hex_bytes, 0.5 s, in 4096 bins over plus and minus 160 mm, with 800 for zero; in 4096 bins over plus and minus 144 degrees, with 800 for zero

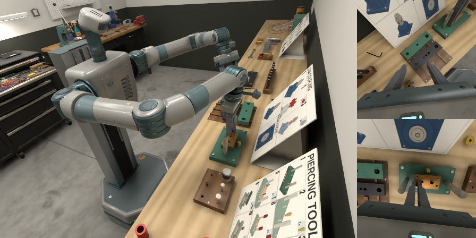R 172 571 656, -1 100 1, -51 0 -86, 8. L 249 500 953, 22 89 -40, -87 -1 -48, 71. Base. Camera 629, -6 59 80, 100 10 0

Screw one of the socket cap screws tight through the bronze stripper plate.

7FE7FE8047FE7FBB35FFB800800800800800800723800800800
